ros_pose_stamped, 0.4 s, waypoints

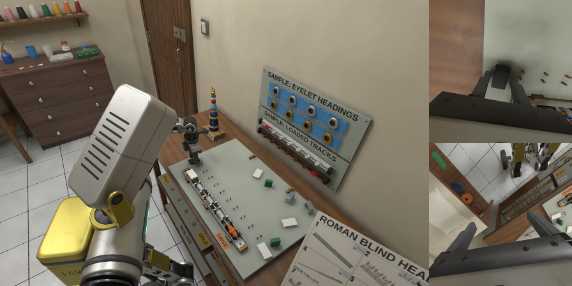R 270 -299 315, 0 0 -100, 0 100 0, 110. L 239 510 41, 0 0 -100, 34 -94 0, 43. Base. Camera 259 -367 862, 8 77 -64, 99 -11 -1
right_pose: {position: {x: 0.2700, y: -0.2994, z: 0.3150}, orientation: {x: 0.000, y: -1.000, z: 0.000, w: 0.000}}
right_gripper: {position: 0.1100}
left_pose: {position: {x: 0.2392, y: 0.5100, z: 0.0407}, orientation: {x: -0.985, y: -0.175, z: -0.003, w: 0.002}}
left_gripper: {position: 0.0431}
base: {forward: 0.0000, left: 0.0000, turn_left: 0.000}

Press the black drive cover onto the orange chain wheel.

right_pose: {position: {x: 0.2700, y: -0.2995, z: 0.3149}, orientation: {x: 0.000, y: -1.000, z: 0.000, w: 0.000}}
left_pose: {position: {x: 0.2392, y: 0.5100, z: 0.0347}, orientation: {x: -0.985, y: -0.175, z: -0.004, w: 0.002}}
